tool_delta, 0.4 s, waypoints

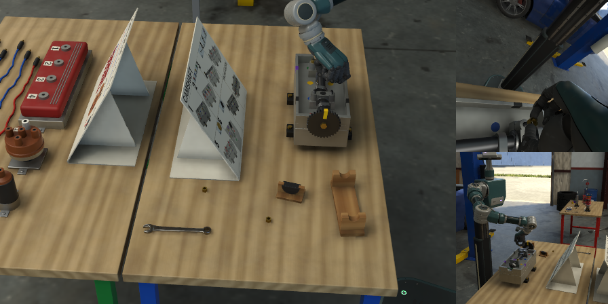R 288 1128 1651, 0 100 0, 83 0 -55, 2, tips 18 34 107, 19 58 108, 6 45 64, -10 42 58, -22 41 52. Base. Camera 1308, 0 64 77, 100 0 0

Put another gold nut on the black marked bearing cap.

R500500506500500500498t501504499i500497498m500500500r500499500l501499501
